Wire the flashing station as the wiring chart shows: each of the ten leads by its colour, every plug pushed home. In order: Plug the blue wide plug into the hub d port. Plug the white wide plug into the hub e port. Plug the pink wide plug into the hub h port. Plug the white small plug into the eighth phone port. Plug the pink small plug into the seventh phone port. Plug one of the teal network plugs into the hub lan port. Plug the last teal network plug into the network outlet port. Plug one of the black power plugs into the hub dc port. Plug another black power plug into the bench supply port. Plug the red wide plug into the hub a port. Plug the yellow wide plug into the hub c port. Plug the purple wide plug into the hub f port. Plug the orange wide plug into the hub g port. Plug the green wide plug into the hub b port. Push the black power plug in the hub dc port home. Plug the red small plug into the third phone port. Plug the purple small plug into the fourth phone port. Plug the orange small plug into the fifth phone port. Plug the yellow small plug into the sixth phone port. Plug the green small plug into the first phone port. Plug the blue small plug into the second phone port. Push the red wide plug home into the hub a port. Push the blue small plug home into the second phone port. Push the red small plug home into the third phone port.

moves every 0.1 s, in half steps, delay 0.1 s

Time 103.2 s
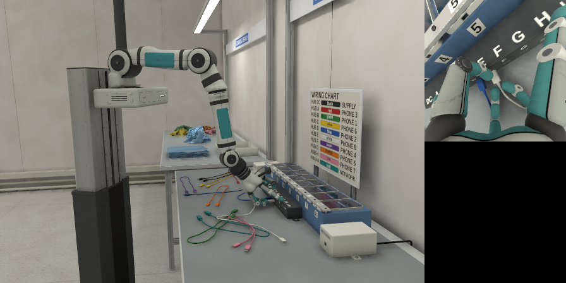C509 R557622617567574510427567490023t500481633i612464630m512516633r488516632l387464629e490477619

Rm497496500r503496500
Rt500501499i499500500m499498499r501499499l501500501
Rt500502499i497501502m499498499r502498499l505501504
Rt500502499i496501503l506502505
Ri498501502l506502505
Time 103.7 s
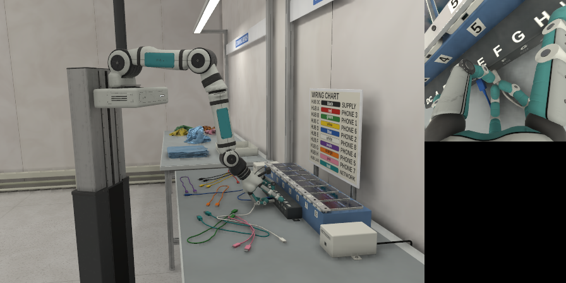C509 R557622617567574510427567490013t500486632i608465633m508511632r491512632l390464631e490477619

Rt500500501i506498495m500500501r500500501l496499497
Rt500500501m500500501r501500500l496499496
Rt500499501i504499496r500500501l495498496
R496502500i504499496
R496506500
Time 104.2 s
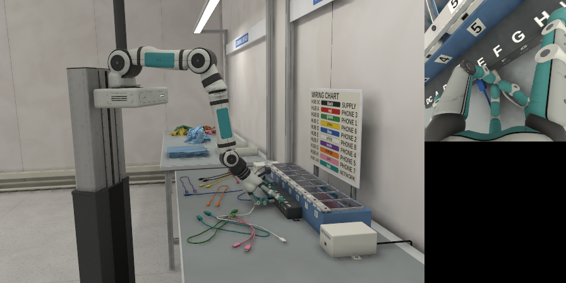C509 R557622617567574510427567490011t500487632i610464632m508511633r492511632l388464630e490477619

R500502500i502499498
R506496501i499500500
R510494501i504499496
R512494501i504499496
R514496501500500500500
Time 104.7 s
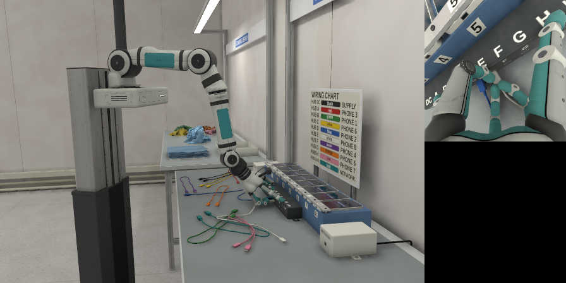C509 R558622617566574509426567490011t500486633i608465634m508511632r492511632l388463630e490477619

R512498501i502499498
R510500501i502499498
R510502501r499500502
R508504501t500497503i504499496m501501502r499501502
hold
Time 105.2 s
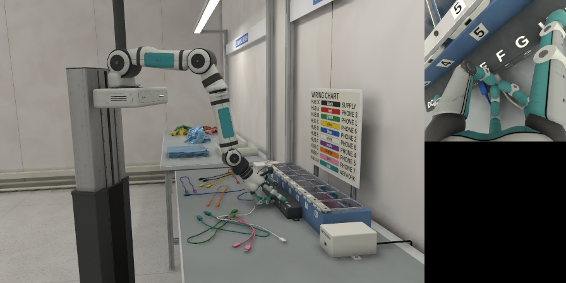C509 R560621617566574509426567490008t500490629i609465633m508510632r492510632l388463630e490477620

Rt500495505
Rt500494506r499502502
Rt500493507
R504504500t500490507m502504502r498505502
R500502500t500484507m505508502r495509502
R498498498t500482507m506509502r494510502
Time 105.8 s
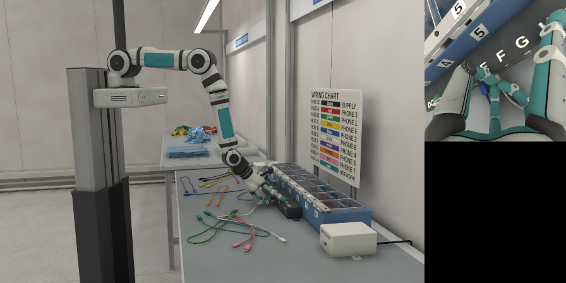C509 R560621617567574510427567490008t500489630i609465633m508510632r492510633l388463630e490478620

Rt500483506m506509501r494509501
Rt500487506m504506501r496506501
R506498501t500489505
Rt500490506m499499500r500501500
Rm498497499r501499499
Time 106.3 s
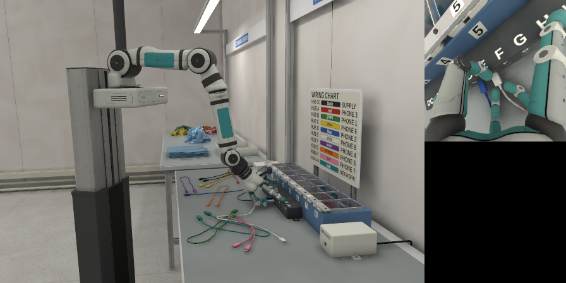C509 R559621617566574510426567490031t500479631i609465633m514520634r486520634l388463630e490477619

Rm497496499r501498500
Rt500491507r502497499
R508494501t500486506m502502499r498501499
R510490501t500485506
R512488501t500485506r498502500
R508490503
R502486502t500506498
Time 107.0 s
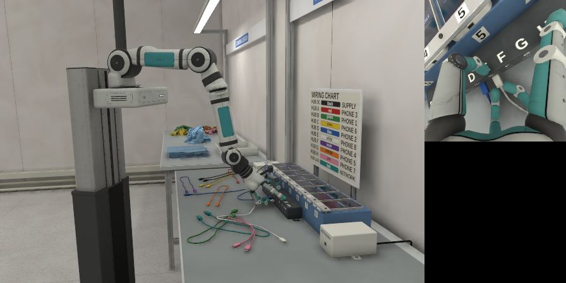C509 R560620617567574510427567490039t500466637i609465633m514519632r486520632l388463630e491476620

R498476500t500510495
R490472499t500510495
R482470496
R475472494
R469474495t500501500
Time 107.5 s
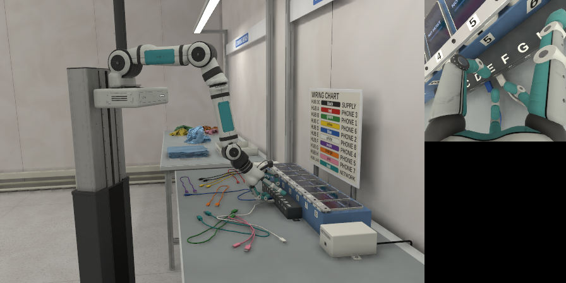C509 R559614617566574509426567490034t500474633i609465633m515520632r485521633l388463630e490470619

R471478495
R484488498
hold
hold
hold
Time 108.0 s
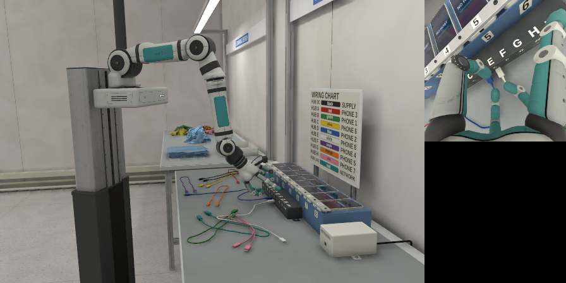C509 R554610616566574509426567490034t500475633i609465633m515520632r485521633l388463630e489465618

R504518498
R508536499t500502499i503499497m499499500r501498499l500501500
R510540499t500501500i504499496r501499500l499500499
R508534499t500501499i503499497r501499499l499500499
R504530500t500504498i501499499m498497498r502497498l501500500
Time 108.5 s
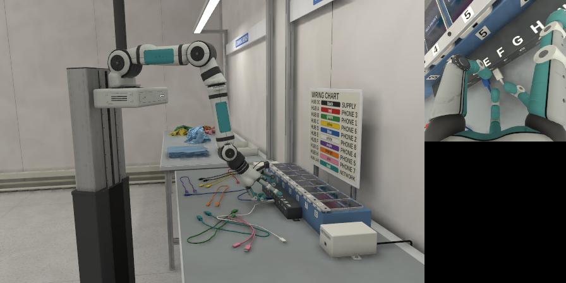C509 R556617616566574510426567490032t500476632i609465633m514519632r486520632l389464631e490472618

R502524500t500501500i504499497m499500500r500499500l498499498
R500512500t500502499i502499498m499498499r501498499l499500499
R498502500t500499501i503499497m501501501r500501501
Rt500499501l496499496
Rl496499496
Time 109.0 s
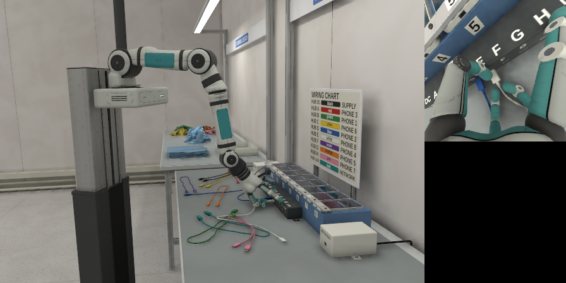C509 R557622617566574509426567490029t500478632i612464630m513518632r487518632l391465633e490477619

Rt500501501m499499501r500499501l496499496
Rt500504501m497497501r502496501l497499497
Rt500505500m497496500
Rt500505500m497496500r503496500
Rt500505500m497495500r503495500
Rt500501499m499499499r501498499l498499498
Rt500503498i495502504m498497498r503497498l501500500
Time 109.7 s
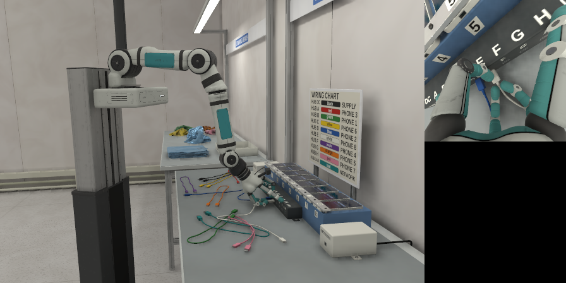C509 R557622617566574509426567490018t500483633i612463629m510514633r490514633l390465632e490477619

Rt500504497i494502505m498497497r503497497l503501503
Rt500504499i494502505l505501504
Ri494502505l504501503
Ri494502505m497498499l504501503
Ri494502505l505502504
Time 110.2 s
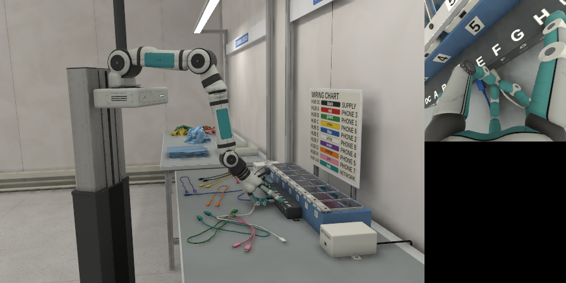C509 R557622617566574510426567490012t500488631i607465634m510511631r490512632l394465635e490477619

Rt500498502i505498496m498501502r502500501l493498493
Rl492498492
R500502500i506499495m498501501l491498492
R498504500i504499496l495499496
R496504500t500499500m497500499r503499499l499500500
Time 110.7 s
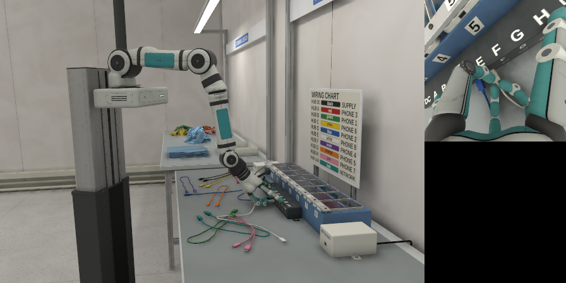C509 R557623617566574509426567490013t500486633i611464631m509512633r490512634l386463628e490478619

R500502502
R504498502
R508496501r503500499
R512496503m497500499
R514496503r503499498
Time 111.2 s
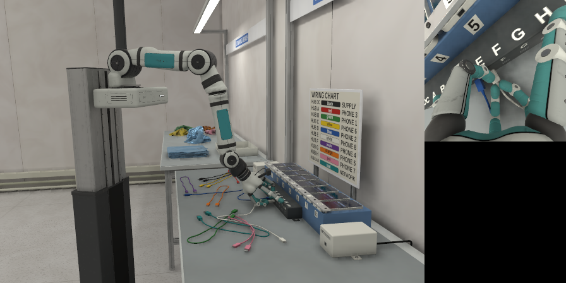C509 R557623617566574509426567490014t500486633i612464630m509513634r491513634l387463629e490478619

R516494500i502499498r503497498
R516494500m496497498
R518494502i503500497r503495497
Rt500499501i502500498m496495497
Ri501500499r504494497
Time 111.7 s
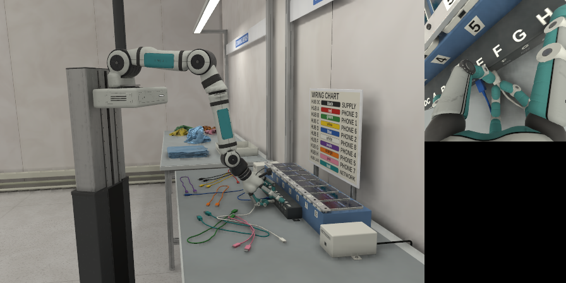C509 R558623617566575509426566490016t500486632i612463630m509515634r491515634l387463629e490478619

Rm496494496r504493496
Rt500499502
R516494500t500496502m497495496r503494496
R506496499t500491502m500498497r500498497
R496498498t500486502i502500498m503502497r497502497
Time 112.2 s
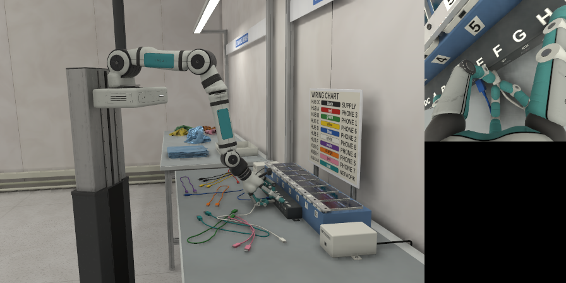C509 R558623617566575509426566490016t500486632i612464630m509514633r491514633l387463629e490478619

R496498498t500485501m504505498r496505497
R498494500t500486501m505507499r495506498
R500490500i502500498m504505502r497505502
R502490500t500493502i503499497
R500482500t500497502m501502502r499502503
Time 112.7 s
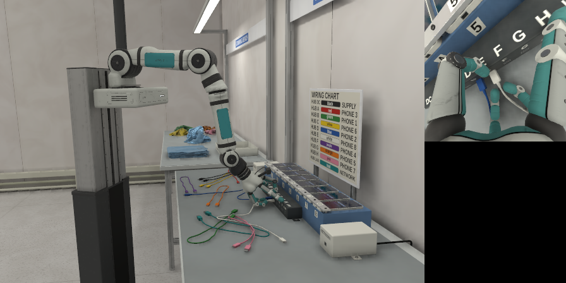C509 R558622617566574509427567490036t500469632i611464631m514519631r486519630l387463629e490477619

R496474498t500500502
R488470497t500505500i502499498
R480468496t500507499
R474468497t500506499
R471472495i500499500
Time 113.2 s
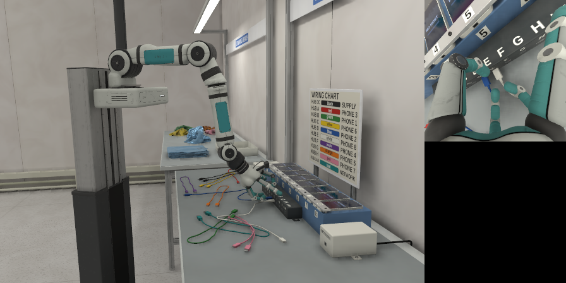C509 R555615617566574509427567490035t500473633i613463629m515520632r486520632l387463629e490470618

R482484496
hold
R498498500
Ri500501500
R498494500t500502499m499499500r501499500
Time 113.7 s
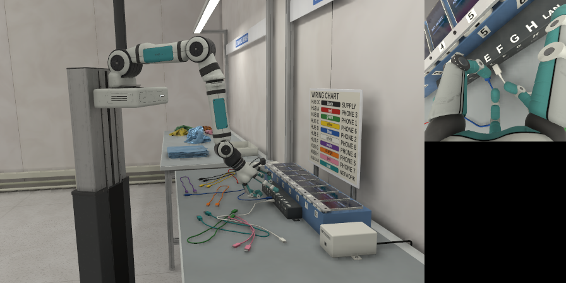C509 R552612616566574509426567490034t500475633i613463629m515520632r486520632l387463629e489466617

R498480500
R498462498t500504498i498501502m498498499r502497499l502500502
R498442498t500499500i501500500m500500501r500500501l501500500
R498432498t500502499i499500501m499498499r501498499l501500501
R498438500t500500501i501499499m500500501r500500501l499500499
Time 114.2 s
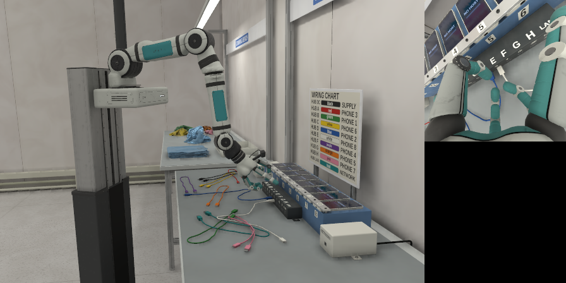C509 R552602616566574509427567490030t500477632i613464630m514519632r487518632l388464630e488458618

R498454500l497499497
R498474500l498499498
Ri501500499l498499498
R498498498
Rl499500499
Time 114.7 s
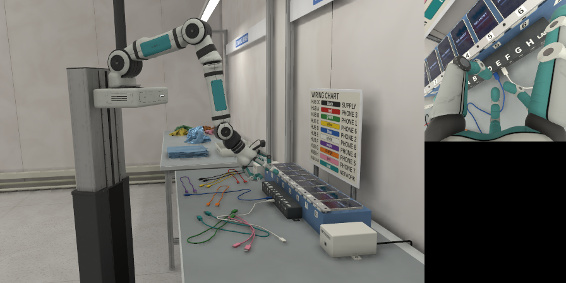C509 R552594616566574509426567490030t500477632i612463630m514519633r487518633l388463630e486449618

hold
B502496500
B504490500
B507483500
B510476500
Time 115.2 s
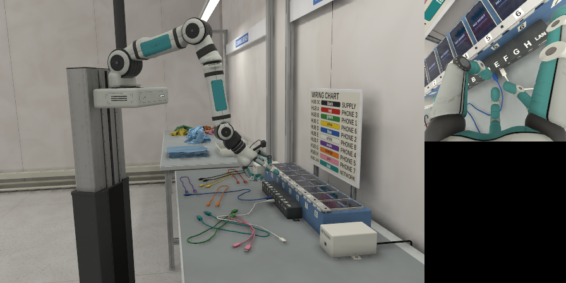C509 R552594613566574509426567490030t500477632i613463629m514519633r487518633l387463629e486449616

B513470500
B516464500
B518458501
B520453501
B522448500
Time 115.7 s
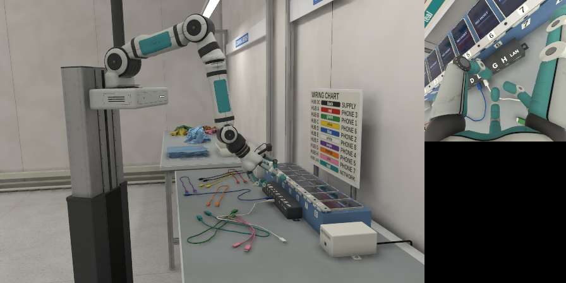C509 R556594592566574510426567490030t500477632i613463629m514519633r487518633l387463629e489449597

B524444500
B525441501
B526439501
B527437500
B528436500
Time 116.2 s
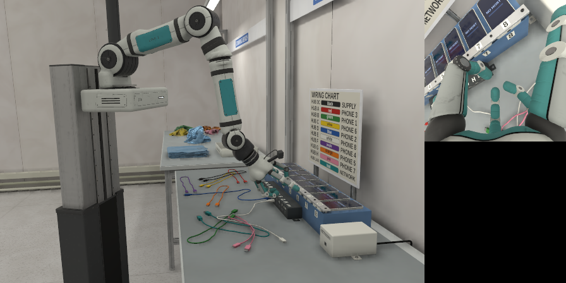C509 R560594557566574510426567490030t500477632i613463629m514519633r487518633l387463629e494449563

B528436500
B527437501
B526438501
B526440500
B525443500
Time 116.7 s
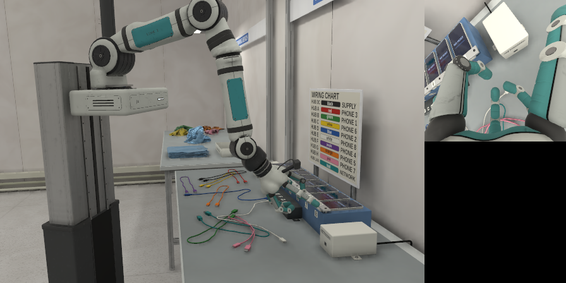C509 R566594516566574510427567490030t500477632i613463629m514519633r487518633l387463629e500449518

B523447500
B521451500
B519456501
B516461501
B514467500
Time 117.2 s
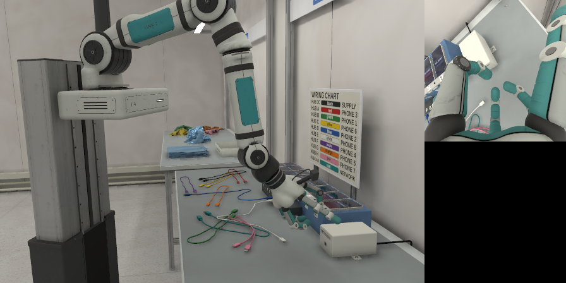C509 R571594488566574510426567490030t500477632i613463629m514519633r487518633l387463629e504449490

B511474500
B509480500
B506487500
B503494500
hold
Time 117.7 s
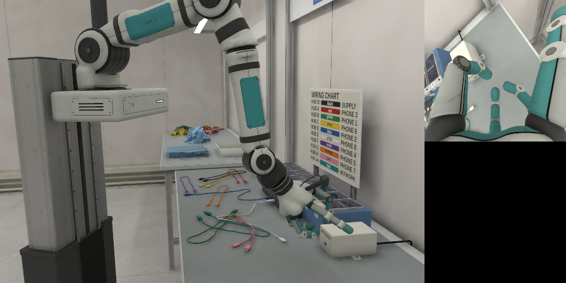C509 R572594477566574510426567490030t500477632i613463629m514519633r487518633l387463629e506449479

hold
hold
hold
hold
hold
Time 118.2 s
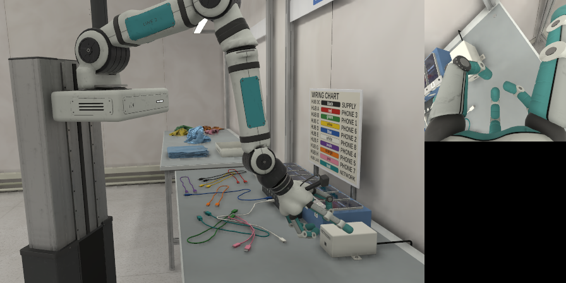C509 R572594478566574510426567490030t500477632i613463629m514519633r487518633l387463629e506449479

hold
R481504514500486500500
R469510529500468502500
R469510527498454504500
R474508521498446504500
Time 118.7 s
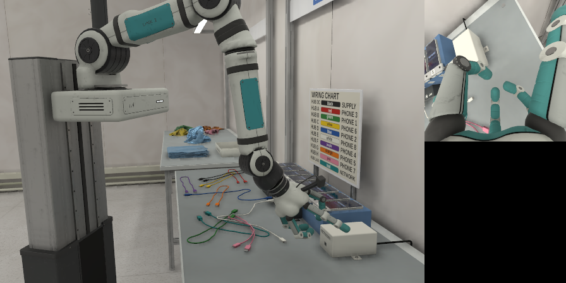C509 R567596483561575523429566473030t500477632i613464629m514519633r487518633l387463629e505450477

R477506516498444504500
R481504514498442504500
R481502514498440504500
R481502516498438504500
R483504516496436502500
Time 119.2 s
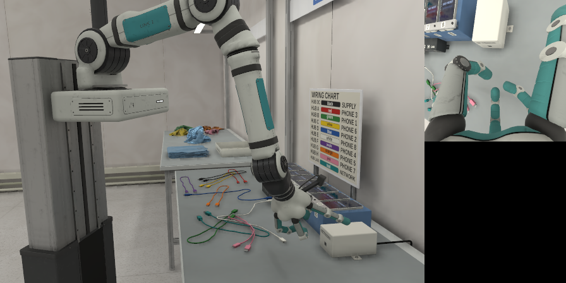C509 R562598488541578548449563441030t500477632i613464629m514519633r487518633l387463629e504453472

R482504518496432502500
R482504518496432502500
R480504518494432503500
R480504520494432501500
R480504522494430501500
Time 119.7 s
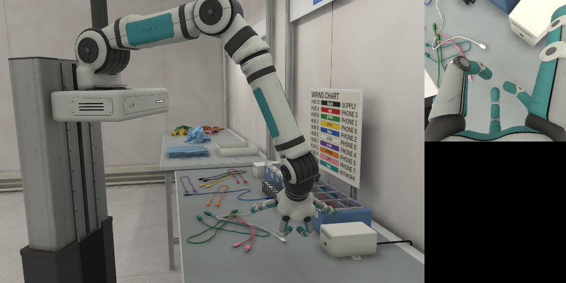C509 R557599493504581558496559419030t500477632i613464629m514519633r487518633l387463629e507459474

R482504522494430501500
R482504522494432499500
R480502522496432498500
R480504522496432498500
R480504522496432496500
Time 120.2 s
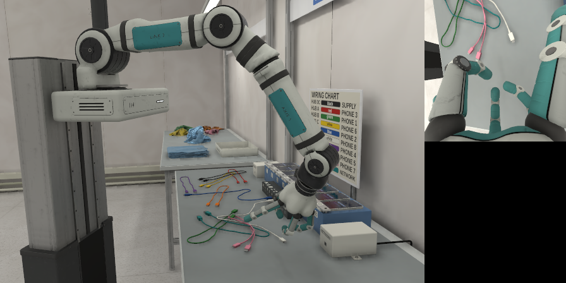C509 R551601499469584544548554431030t500477632i613464629m514519633r487518633l387463629e511465484

R480502524496432496500
R478504524498432496500
R478504522498432496500
R478504522497432494500
R478504522499432494500
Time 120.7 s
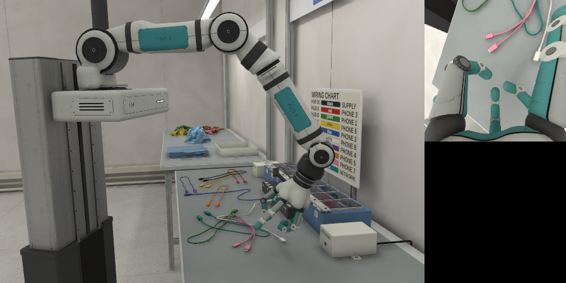C509 R545603505452587514583550475030t500477632i613464629m514519633r487518633l387463629e514467498

R476504522499434494500
R476502522499434494500
R476502522499432494500
R476502522502432496500
R476504522502432496500
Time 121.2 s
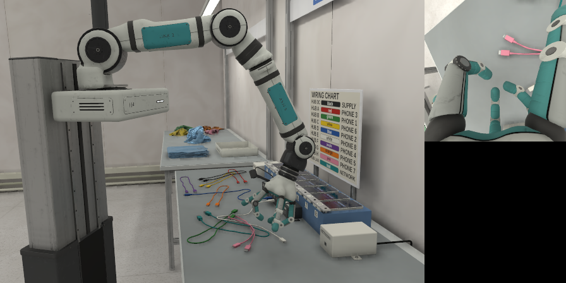C509 R540604510458589484583545533030t500477632i613464629m514519633r487518633l387463629e513462514

R476504520504432496500
R474506523504434496500
R469514527504436496500
R465522530504440496500
R465530530504456498500
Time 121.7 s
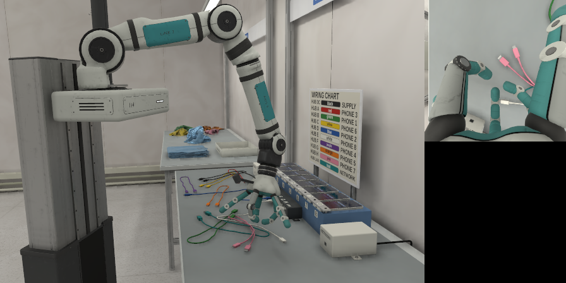C509 R533608517479591466548540578030t500477632i613464629m514519633r487518633l387463629e510456527

R470528525502474500500
R483516512500488500500
hold
hold
R496500496502512498500
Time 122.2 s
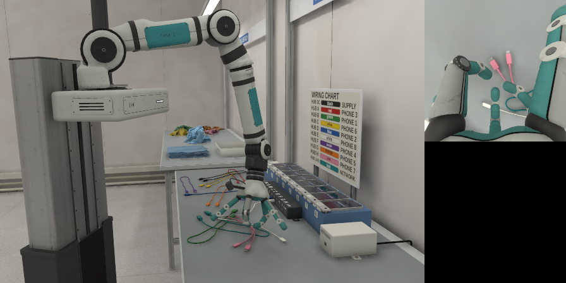C509 R529613521486592463533539586030t500477632i613464629m514519633r487518633l387463629e508458534

R491506495502522498500
R489510491500534500500
R487512489502544500500
R485514489502546500500
R485516489502546500500
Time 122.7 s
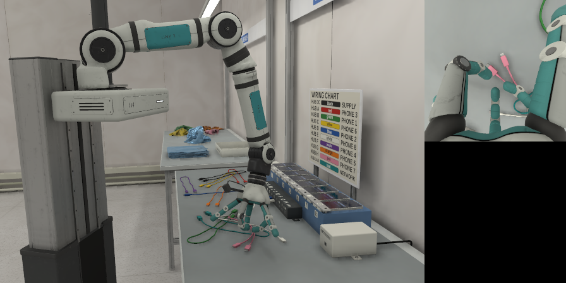C509 R526616520476592470557538573030t500477632i613464629m514519633r487518633l387463629e510460531

R489524493502538498500
R491532495500524498500
R494530497500512500500
R496524496
R498520498
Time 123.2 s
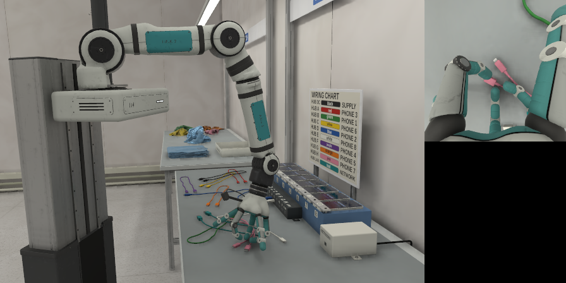C509 R524623519470593477574538556030t500477632i613464629m514519633r487518633l387463629e512467526

R498518498
R500512498500492500500
R498506496500482500500r499502502
R498504496500472500500r498504502
R497504494500466500500r497504503
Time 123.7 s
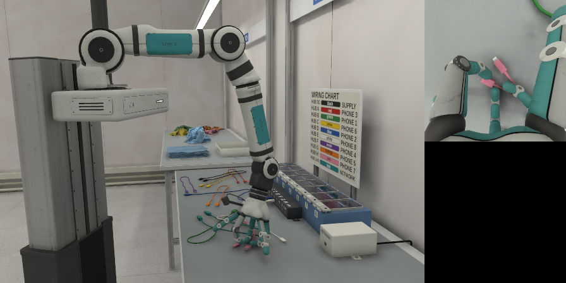C509 R525626519473593475569537563028t500477633i613464629m513518632r488516631l387463629e512471527

R497504494498462500500
R495504494498460500500r499501501
R493504493498462500500
R493504493496462502500m504498501
R491506493496468502500m506497501r501500499
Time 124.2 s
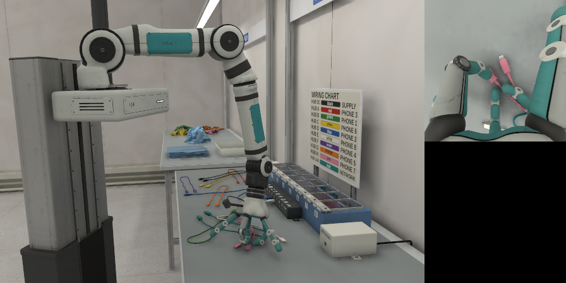C509 R527626518484593468541536584030t500477633i613464629m509521632r486519633l387463629e511469531

R491506491496476500500m507496502r501499499
R489504491496486500500m508496502
Rm508495502
Rm508496502
R489504495m508497502
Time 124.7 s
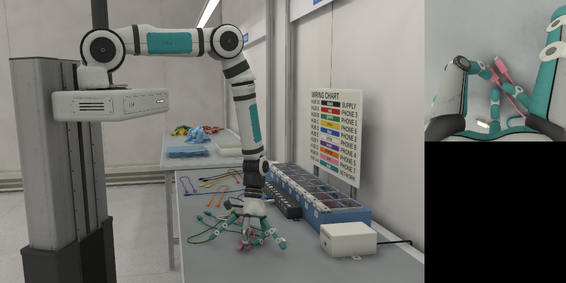C509 R527626518488593466532536587029t500477633i613464629m512519632r487519632l387463629e511469531

hold
Rt500502500m502498501r501499500
Rt500505500m497497500r503496500
R489506495t500508500m494495500r505493500
Rt500510500m493493500r507491500
